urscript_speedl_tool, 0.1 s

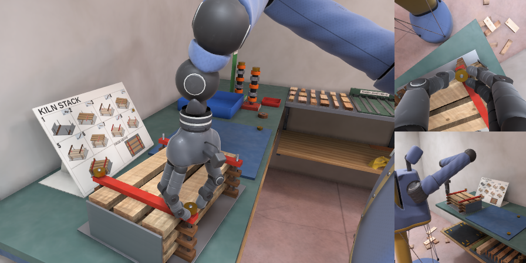R 5 359 459, 0 100 1, -86 0 -51, 23, tips 0 -23 176, 15 23 178, -15 23 178. Base. Camera 1372, 2 39 92, 100 -5 0

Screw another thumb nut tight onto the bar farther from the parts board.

speedl(in_tool([0.000, 0.000, 0.000, -0.01, 0.01, -1.81]), a=5)
rq_move(201)
set_thumb([0.000, 0.000, 0.000])
set_index([0.000, 0.000, 0.000])
set_middle([0.000, 0.000, 0.000])
set_base([0.000, 0.000, 0.00])
